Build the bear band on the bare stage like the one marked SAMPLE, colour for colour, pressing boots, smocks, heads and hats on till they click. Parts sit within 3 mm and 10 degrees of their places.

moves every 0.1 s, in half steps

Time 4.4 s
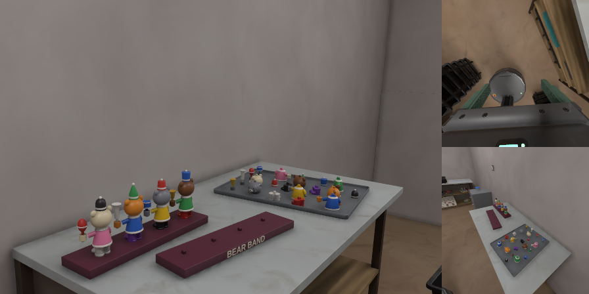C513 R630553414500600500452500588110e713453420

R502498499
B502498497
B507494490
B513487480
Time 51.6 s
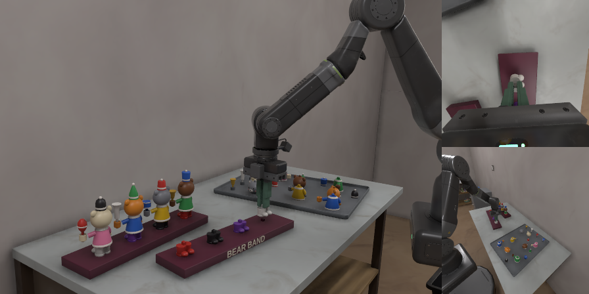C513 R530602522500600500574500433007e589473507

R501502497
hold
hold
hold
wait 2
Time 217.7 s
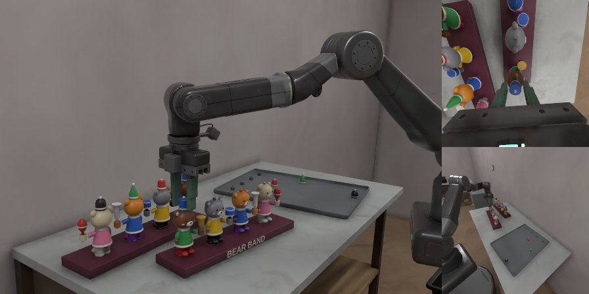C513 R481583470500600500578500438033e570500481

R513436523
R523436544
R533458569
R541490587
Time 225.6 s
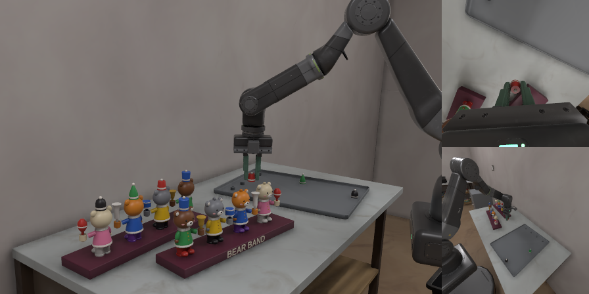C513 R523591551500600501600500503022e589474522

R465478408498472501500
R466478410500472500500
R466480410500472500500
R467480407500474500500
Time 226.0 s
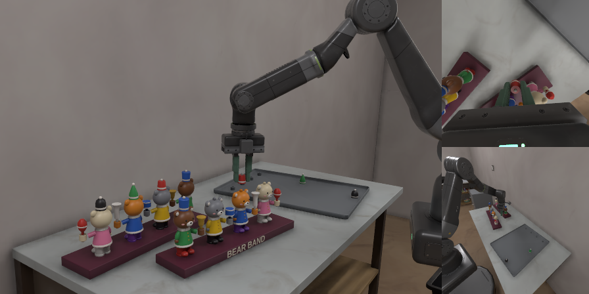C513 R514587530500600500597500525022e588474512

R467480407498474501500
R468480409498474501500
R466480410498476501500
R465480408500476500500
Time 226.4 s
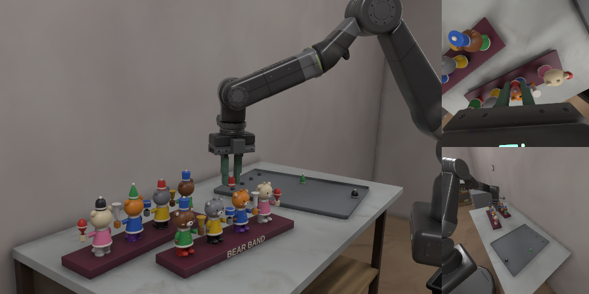C513 R506582510500600500590500543022e586476502

R466480410500478500500
R469484417498480501500
R474492428498484501500
R482502449500488500500
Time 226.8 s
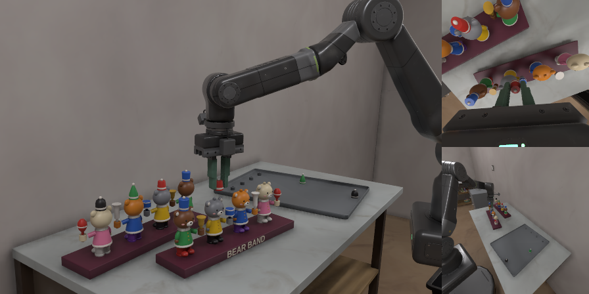C513 R499579491500600500582500557022e583481493

R491510471500492500500
R497508488
hold
hold
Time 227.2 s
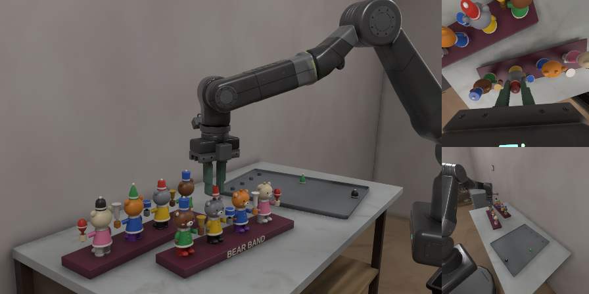C513 R497581487500600500580500559022e581483491

hold
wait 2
R504498505
hold
hold
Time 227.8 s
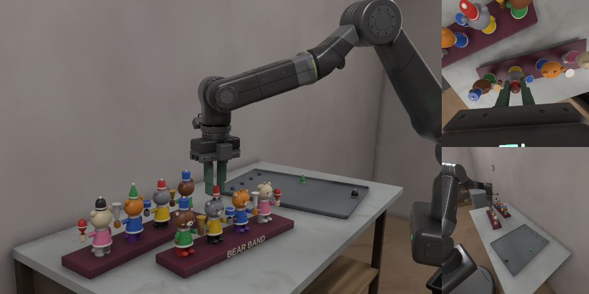C513 R498581487500600500580500559022e581483491

hold
R502502504
R502506504
R501508502
R503508501
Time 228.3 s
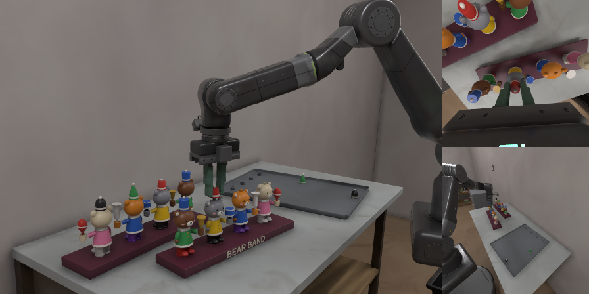C513 R497583488500600500580500559022e581483491

R503506501
R503504501
hold
hold
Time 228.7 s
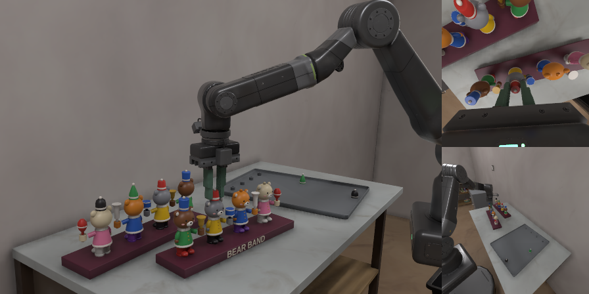C513 R498584487500600500580500559022e580484491

hold
R503498501500500500490
R503502501
R503506501
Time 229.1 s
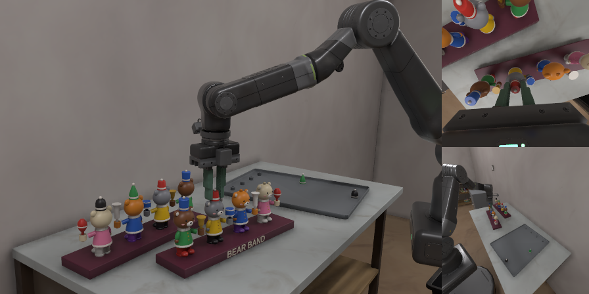C513 R498584487500600500580500559022e580484491

R503510501
R503516501
R503520501
hold
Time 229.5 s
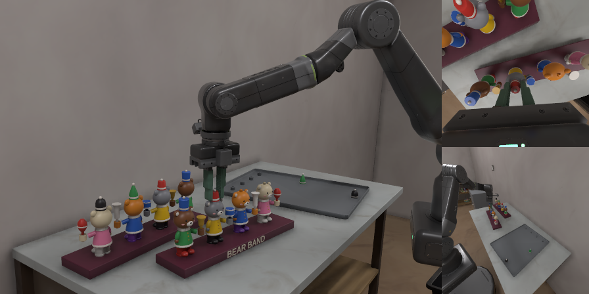C513 R497585487500600500580500559022e580484491

hold
R504508503
R504500503
R503496501
R503494501
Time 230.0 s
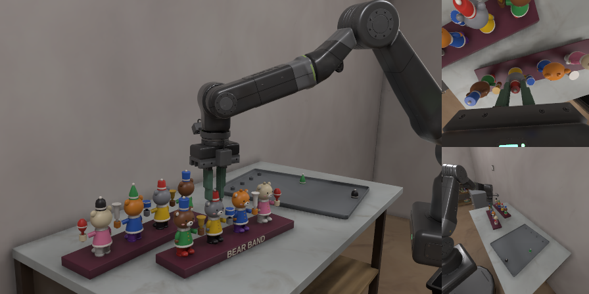C513 R497585487500600500580500559022e580484491

hold
hold
R504494503500500500512
hold
hold
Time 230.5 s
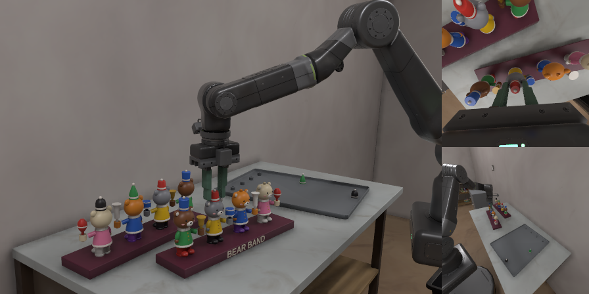C513 R498584488500600500580500559034e580484491

hold
hold
hold
hold
R503478501
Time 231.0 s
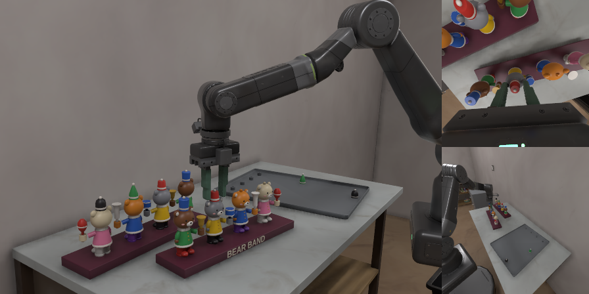C513 R498584488500600500580500559034e580484491

R504458505
R517450527
R530458554
R543478575
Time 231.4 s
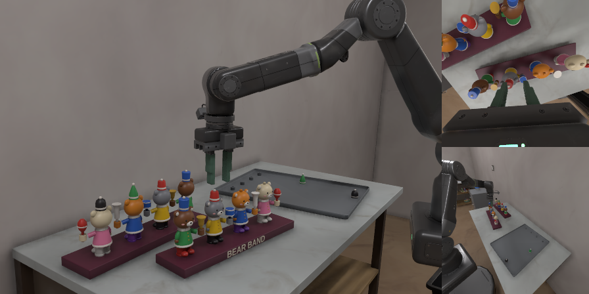C513 R501575494500600500580500559034e585478495

R549500583
R550512587
R551516589
R551516589
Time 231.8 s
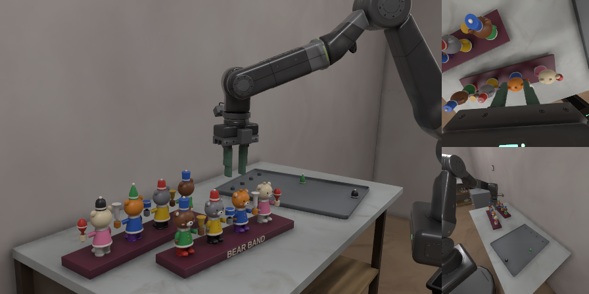C513 R511577512500600500580500559034e591472504

R551514589
R551516589
R549516588
R549516588
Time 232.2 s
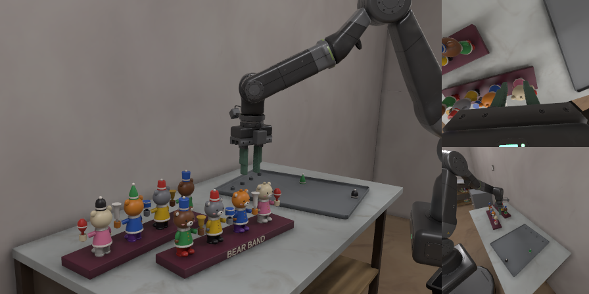C513 R522581532500600500580500559034e595469512

R550516587
R550516587
R550516587
R551516589
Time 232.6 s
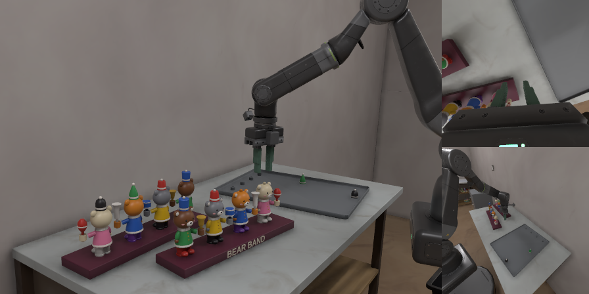C513 R533585552500600500580500559034e598468522

R550516587
R550516587
R550516587
R550516587
